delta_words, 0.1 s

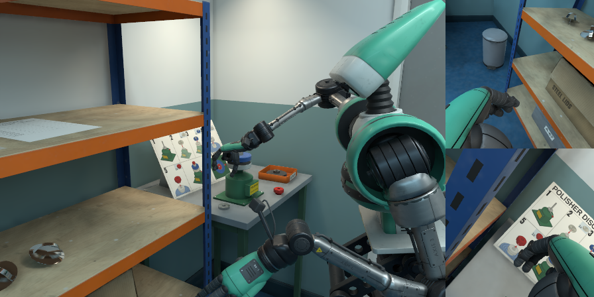R 5 416 1339, -23 96 13, -86 -26 44, 56, tips 15 11 125, 24 82 126, 7 83 126, -10 40 66, -21 39 60. L -7 494 724, -41 71 58, 71 -16 69, 96, tips 15 12 123, 21 -106 124, 4 -106 125, -13 -107 122, -28 -104 102. Base. Camera 569, 0 24 97, 100 0 0

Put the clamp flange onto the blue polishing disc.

R down 53 away 1 tipnear 5 tipright 9 open 1t500500500i500500500m500500500r500500499l500500500 L right 0 B500500500
